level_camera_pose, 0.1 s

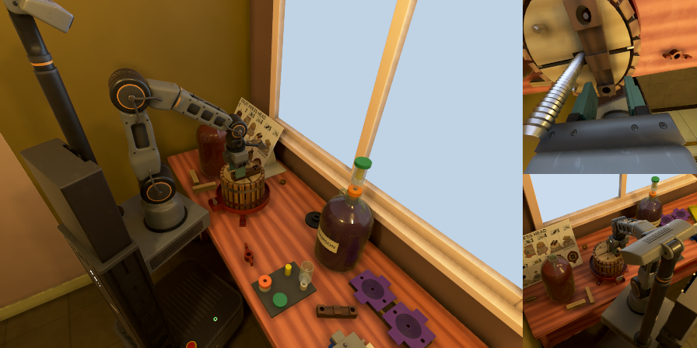R -83 637 845, 0 100 1, 50 0 -87, 44. Base. Camera 874, 1 61 79, 100 -2 0
R479659461500600501550500413044 B500500500

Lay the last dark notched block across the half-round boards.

R483655451500600501548501412058
